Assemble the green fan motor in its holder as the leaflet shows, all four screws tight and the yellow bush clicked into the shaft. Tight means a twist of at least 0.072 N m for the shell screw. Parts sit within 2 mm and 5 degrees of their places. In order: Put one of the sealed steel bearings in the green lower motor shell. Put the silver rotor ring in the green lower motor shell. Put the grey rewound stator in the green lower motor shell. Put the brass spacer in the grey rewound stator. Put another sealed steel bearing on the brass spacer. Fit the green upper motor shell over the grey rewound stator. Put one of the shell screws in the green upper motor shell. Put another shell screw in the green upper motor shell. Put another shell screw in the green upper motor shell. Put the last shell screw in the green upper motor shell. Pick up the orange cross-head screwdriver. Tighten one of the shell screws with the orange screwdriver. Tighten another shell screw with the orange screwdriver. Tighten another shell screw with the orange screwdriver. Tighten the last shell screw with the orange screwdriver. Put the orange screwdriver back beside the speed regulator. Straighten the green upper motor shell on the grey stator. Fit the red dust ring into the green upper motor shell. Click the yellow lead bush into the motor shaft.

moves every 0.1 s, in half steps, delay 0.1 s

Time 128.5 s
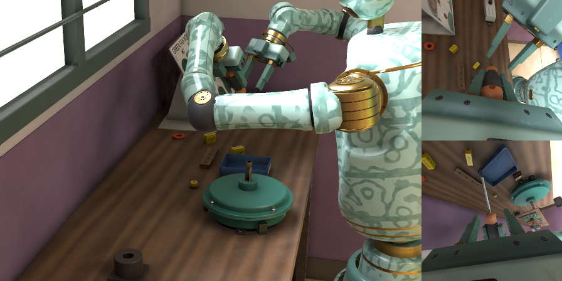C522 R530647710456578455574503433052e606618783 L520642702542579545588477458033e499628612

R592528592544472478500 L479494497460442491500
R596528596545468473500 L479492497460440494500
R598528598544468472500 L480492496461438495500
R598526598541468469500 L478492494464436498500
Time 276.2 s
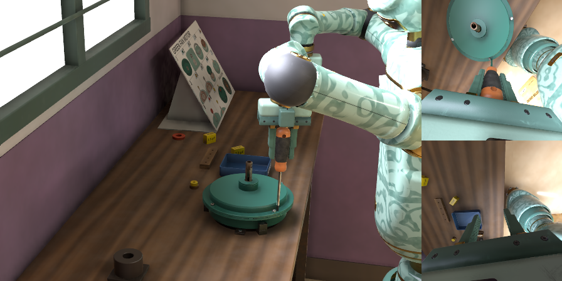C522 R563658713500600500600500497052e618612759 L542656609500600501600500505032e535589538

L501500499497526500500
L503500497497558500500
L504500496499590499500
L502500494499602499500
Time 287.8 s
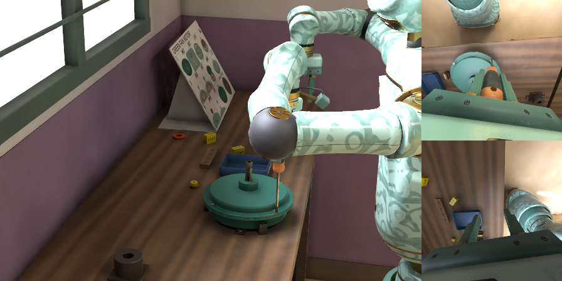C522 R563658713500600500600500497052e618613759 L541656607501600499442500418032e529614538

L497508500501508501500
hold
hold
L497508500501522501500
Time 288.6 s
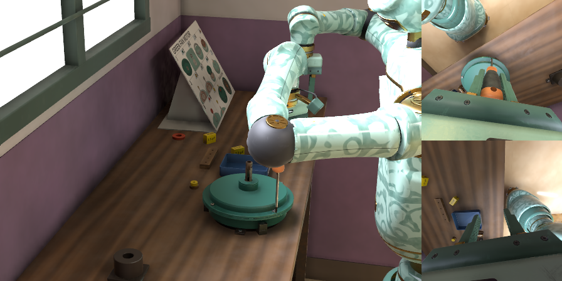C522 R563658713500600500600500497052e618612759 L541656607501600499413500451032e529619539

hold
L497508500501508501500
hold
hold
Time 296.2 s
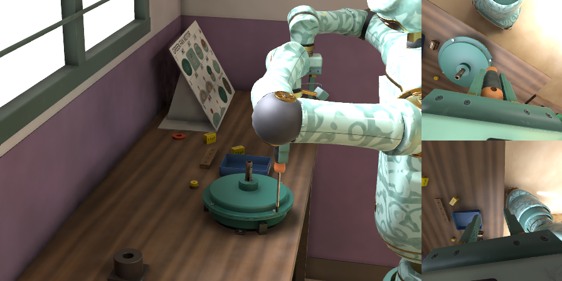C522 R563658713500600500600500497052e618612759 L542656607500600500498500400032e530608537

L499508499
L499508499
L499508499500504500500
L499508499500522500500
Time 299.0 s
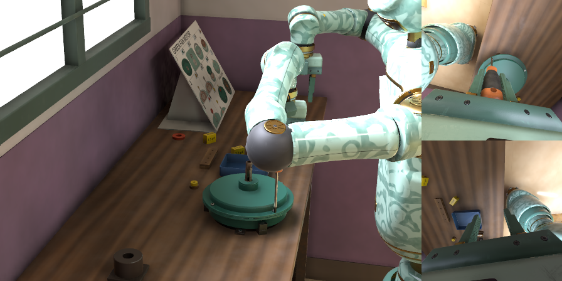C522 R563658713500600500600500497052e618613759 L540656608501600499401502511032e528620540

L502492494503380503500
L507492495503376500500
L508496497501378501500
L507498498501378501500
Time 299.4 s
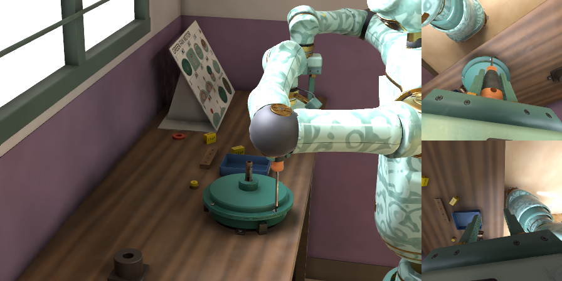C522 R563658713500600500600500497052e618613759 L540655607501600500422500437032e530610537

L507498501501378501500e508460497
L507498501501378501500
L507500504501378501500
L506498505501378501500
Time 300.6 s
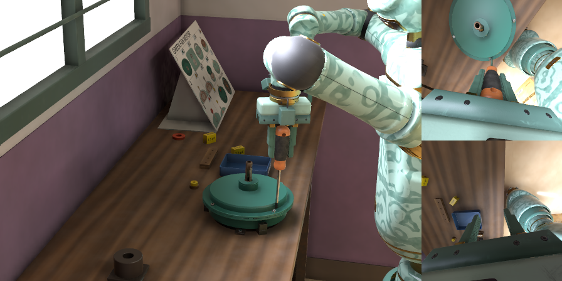C522 R563658713500600500600500497052e618612759 L541655610501600500597500523032e539581540

L494498500503376503500
L493500499503380503500e520468510
L491506498502394504500e504492504
L491512498502410504500e500498503
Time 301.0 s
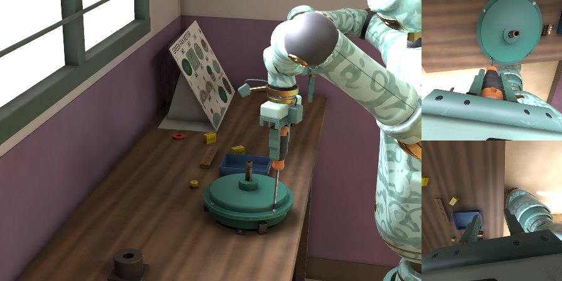C522 R563658713500600500600500497052e618612759 L541655610502600500543499590032e544572544

L493512496499440504500e499500504
L497506497499476504500e494508500
L500508497499526504500
L501508499499568501500
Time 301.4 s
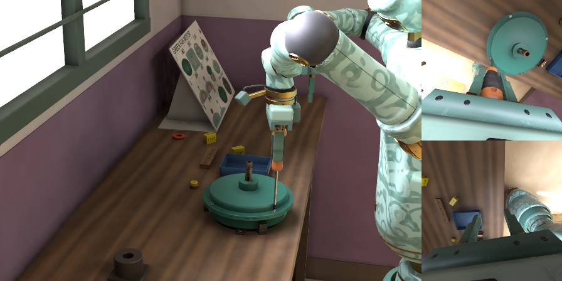C522 R563658713500600500600500497052e618612759 L540656610501600501499499600032e543573543

L504508501497600500500
L506508500497610500500
L506508500499576499500
L504508498500532500500
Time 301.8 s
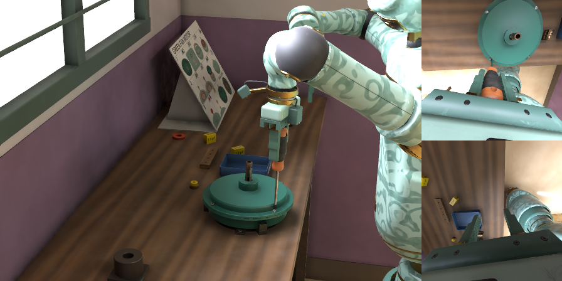C522 R563658713500600500600500497052e618612759 L540656610500600500556500583032e539579541

hold
L501508499
L501508499500506497500
L501508499499524499500
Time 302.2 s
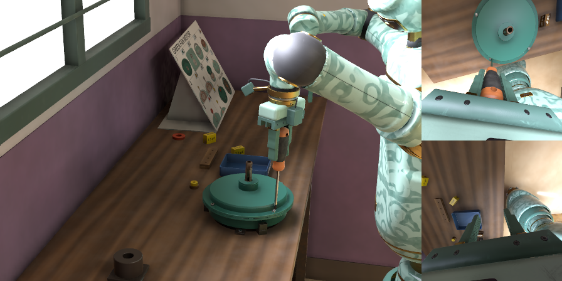C522 R563658713500600500600500497052e618612759 L541656610499600500566500575032e539581541

L504508498499550499500
L507508495499584499500
L508508497499602499500
L507508495497574497500
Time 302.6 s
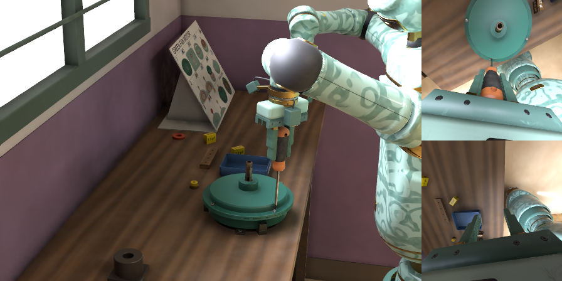C522 R563658713500600500600500497052e618612759 L541656610499600500587501549032e537584540

hold
L503508497
hold
L503508497500506497500
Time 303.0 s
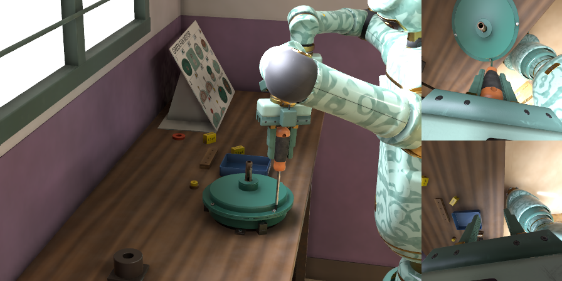C522 R563658713500600500600500497052e618612759 L541656610499600500598501519032e536588539

L504508496498520496500
L504508496497542497500e489528498
L505508494497578497500
L507508493497600497500
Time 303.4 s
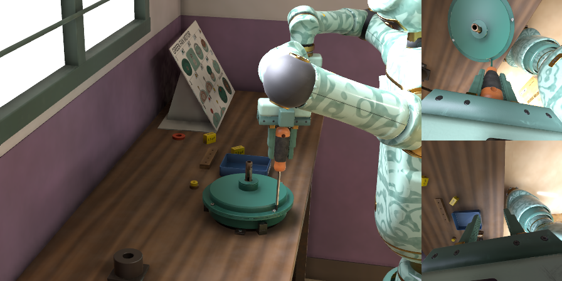C522 R563658713500600500600500497052e618612759 L542656610499600500600501499032e535590539

L504508493497572497500
L503508497499530499500
hold
hold
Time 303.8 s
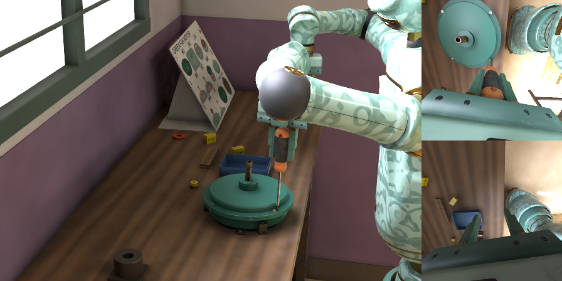C522 R563658713500600500600500497052e618612759 L542656609499600500591501459032e533595538

L501508496499530499500
L501508493499562499500
L500508492497592497500
L500508492497604497500
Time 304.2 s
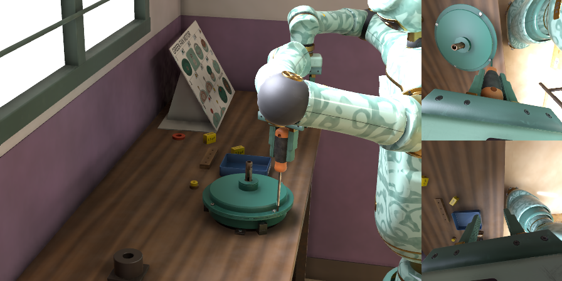C522 R563658713500600500600500497052e618612759 L542656609500600501576501435032e533597537

L500508494497574500500
hold
L500508497499508499500
hold
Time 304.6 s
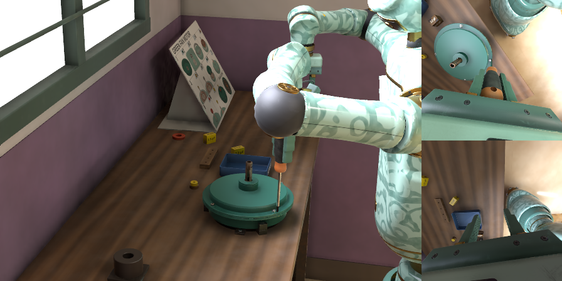C522 R563658713500600500600500497052e618612759 L542656608500600500544500410032e531602537

hold
L500508497499520501500
L500508494497542500500
L497508495497578500500
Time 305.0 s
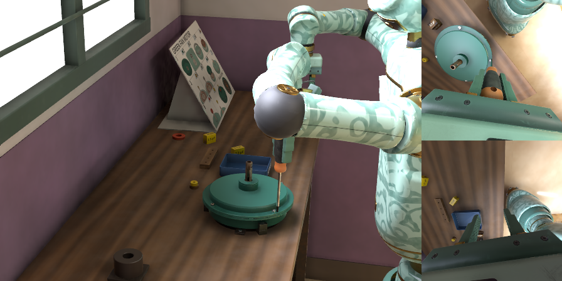C522 R563658713500600500600500497052e618612759 L542656608500600500536500407032e531603537

L495508493499598499500
L497508495499572499500
L497508497500532500500
L499508499499508501500
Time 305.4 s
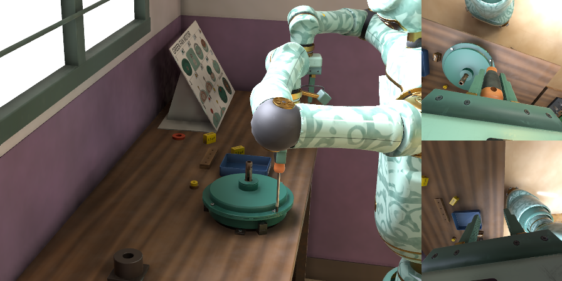C522 R563658713500600500600500497052e618612759 L542656607501600500485500401032e530609536

hold
hold
L497500497
L498494496500494500500e501500499
L499488499500458500500e503484500
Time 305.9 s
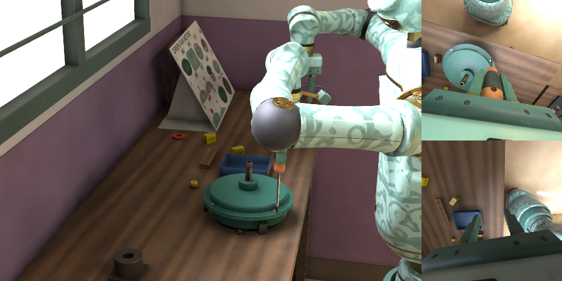C522 R563658713500600500600500497052e618613759 L542656607500600500484500401032e530609537

L500484500501416501500
L501486501501396501500
L501486499501392501500
L500486500501390501500
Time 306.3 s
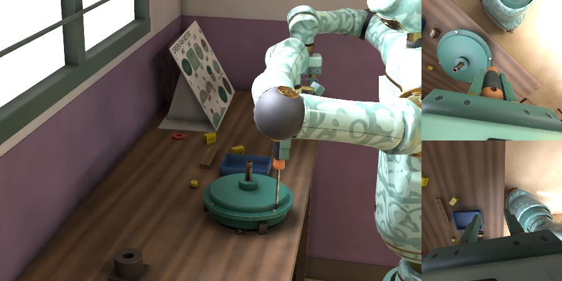C522 R563658713500600500600500497052e618613759 L541653607500600500534500406032e532602536

L500486500501388501500
L500490503503392500500
L497494503503390500500
L495496503501390501500
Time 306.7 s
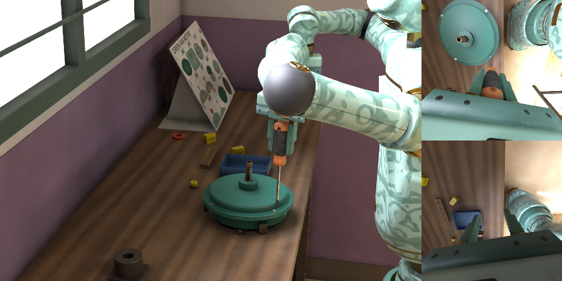C522 R563658713500600500600500497052e618613759 L541651608500600500591500460032e535591536

L495494503501390501500
L496494504501390501500
L497494503501390501500
L497496503501390501500
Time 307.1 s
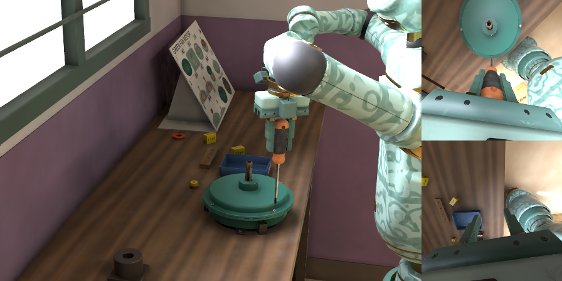C522 R563658713500600500600500497052e618613759 L540650609500600500592500538032e539582538

L496496502501388501500
L497496500501390501500
L497496500503398503500e516476506
L500498500501434501500
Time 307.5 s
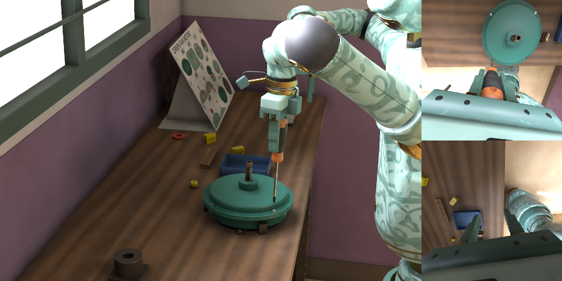C522 R563658713500600500600500497052e618613759 L539650609500600500536500593032e544572541

hold
hold
hold
hold
hold
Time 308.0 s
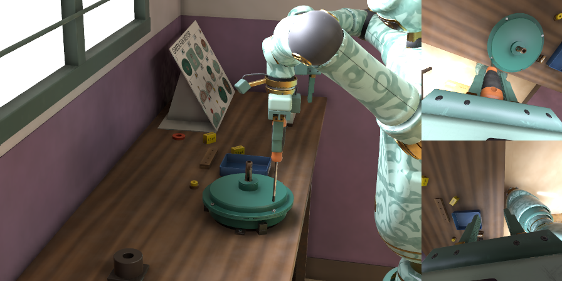C522 R563658713500600500600500497052e618612759 L539650609500600500508500600032e545571541

hold
L504508498
L507516498
L507518498
L503514500
L500508500501500501500
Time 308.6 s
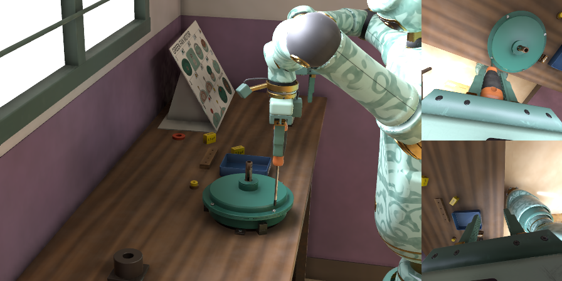C522 R563658713500600500600500497052e618612759 L540653609500600500508500600032e544572542

hold
hold
hold
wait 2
L501504499
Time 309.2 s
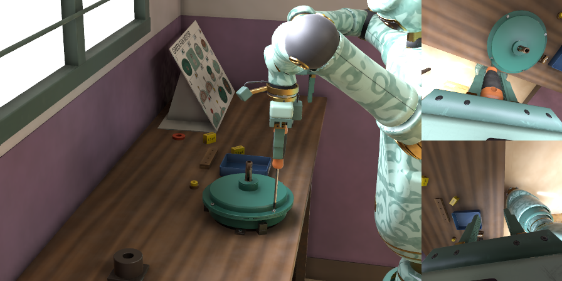C522 R563658713500600500600500497052e618612759 L540654609500600500508500600032e544573542

L501510499
L501512499
L501508499500506500500
L503506500499546499500
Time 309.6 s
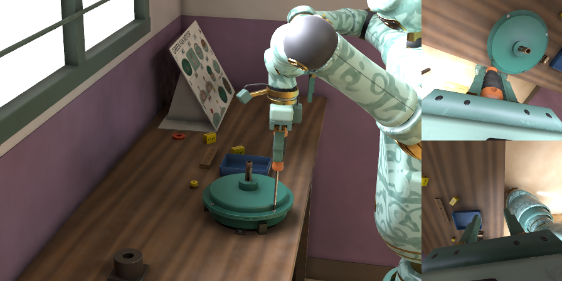C522 R563658713500600500600500497052e618612759 L540655609499600500508500600032e543573542

L503506500497590497500
L503506500498614496500
L503504500498612496500
L504504498500574497500
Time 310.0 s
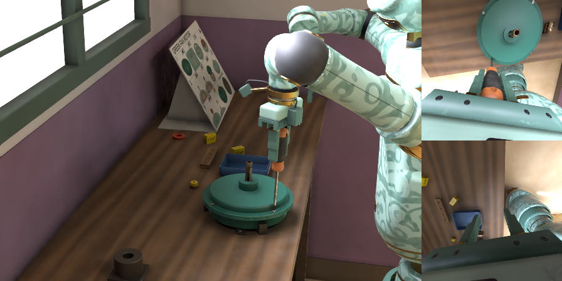C522 R563658713500600500600500497052e618612759 L540656609499600500566500575032e540580540

L503504500500530497500
hold
L503504500
L504504498500506497500
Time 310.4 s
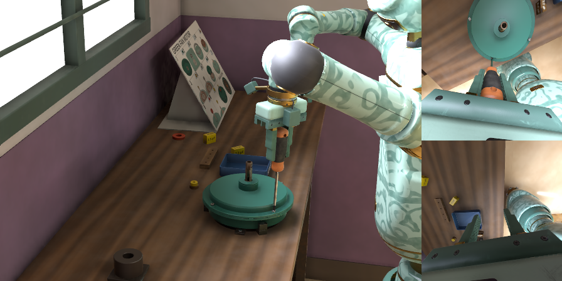C522 R563658713500600500600500497052e618612759 L540656609499600500581500559032e538583539

L504504498500530497500
L504504498499552499500
L504504498499542499500
L503504500500520497500
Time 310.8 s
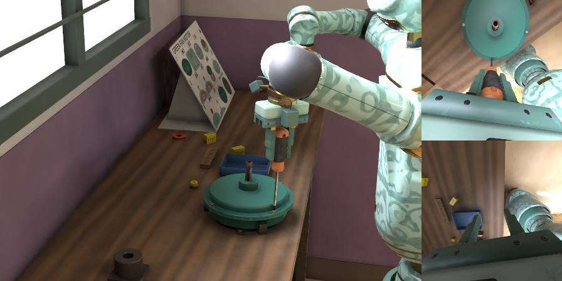C522 R563658713500600500600500497052e618612759 L540656609499600500592501540032e537585538

hold
hold
L505478507
L508456521500500497500
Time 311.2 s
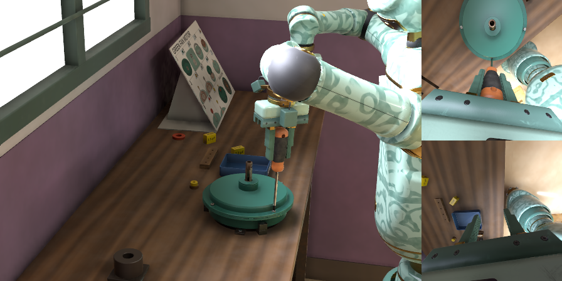C522 R563658713500600500600500497052e618612759 L540656609499600500593501536032e537586538

L514448547501486499500
L520462571503472500500
L518488591501464501500
L519498602501460501500
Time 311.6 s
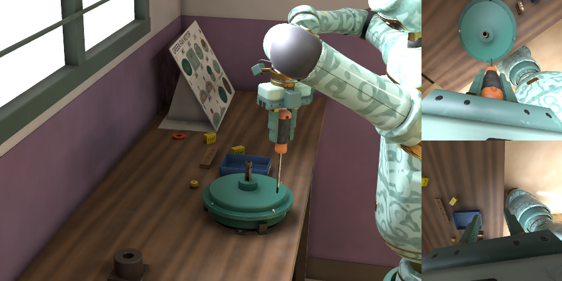C522 R563658713500600500600500497052e618612759 L543648620500600500588500548032e538579547

L522500602501460501500
L521500594501462501500
L517504571503462500500
L510506549504464501500
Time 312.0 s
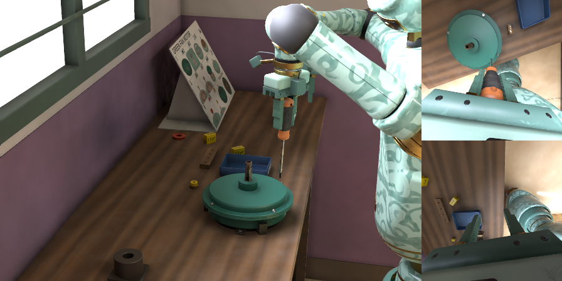C522 R563658713500600500600500497052e618612759 L546648640500600499571500571032e539574569

L504504522504476501500
L502500507
L501498499500498500500
hold
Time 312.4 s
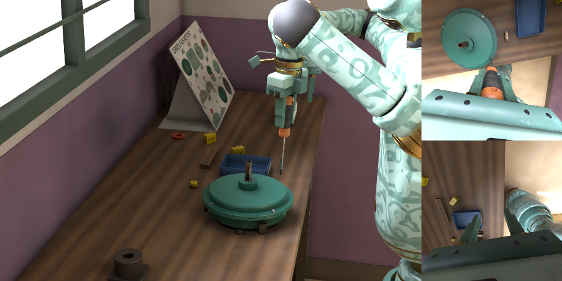C522 R563658713500600500600500497052e618612759 L547649645500600501560499580032e541573576

hold
hold
hold
L501512499
L503522497
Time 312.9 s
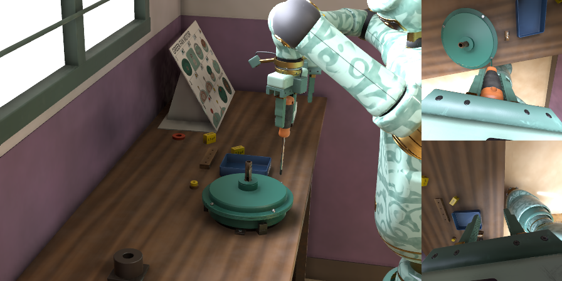C522 R563658713500600500600500497052e618612759 L547649645500600500560500580032e541572576

L503522497
L503514497
L503512500
L500510500
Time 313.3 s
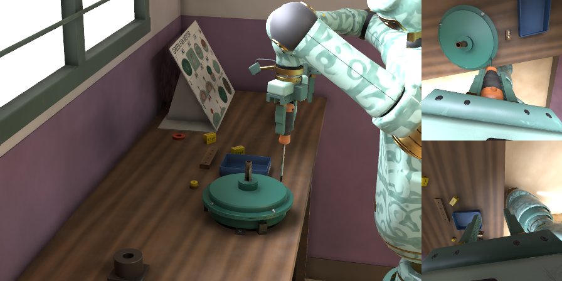C522 R563658713500600500600500497052e618612759 L547653644500600500560500580032e540574576

L500508500
L499508499500502500500
L501510499500518500500
L501510499500538500500
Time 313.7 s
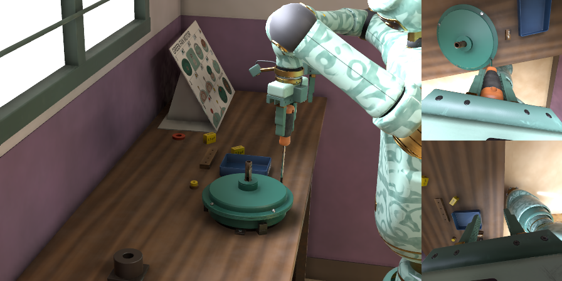C522 R563658713500600500600500497052e618612759 L548654644500600500561500579032e540575577

L501510499499574499500
L501510499499604499500
L501510499499620499500
L501510499497624497500
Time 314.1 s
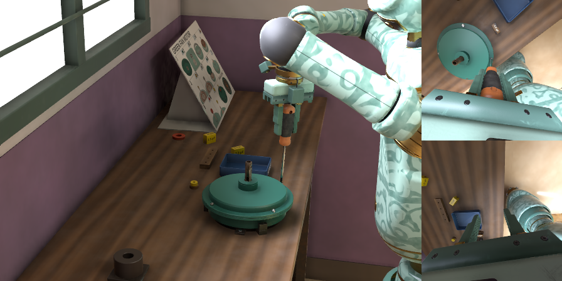C522 R563658713500600500600500497052e618612759 L548654644500600500595500532032e536581575

L501510499496624499500
L500510497499624499500
L500510497499624499500e476572500
L500508497497624497500e479572500
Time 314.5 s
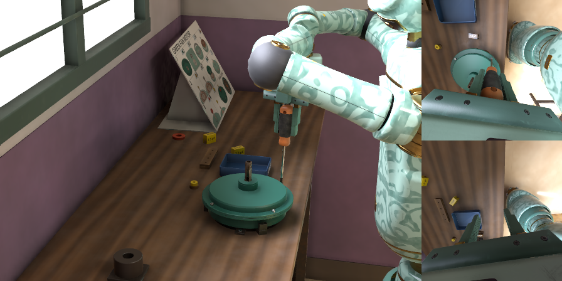C522 R563658713500600500600500497052e618612759 L548654644500600500584500445032e530593575

L499508499497624497500e485566505
L499508499499626499500e488568505
L500508497499624499500e491568508
L499508499499626499500
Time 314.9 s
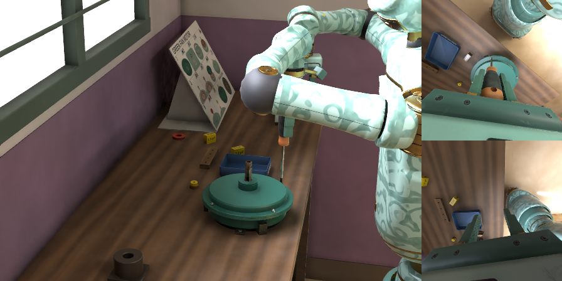C522 R563658713500600500600500497052e618612759 L548654644500600499509499400032e527606575

L500508500499624499500
L500508500499616499500
L500508500500572500500
L500508500501528499500
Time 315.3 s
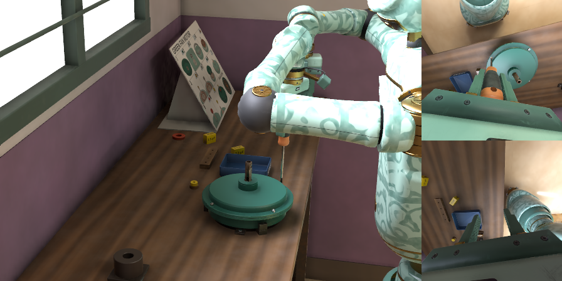C522 R563658713500600500600500497052e618612759 L547655643499600499432499427032e526616577

L500508500501506499500
hold
L500506500501492499500e500512500
L500500500503452500500e500488494
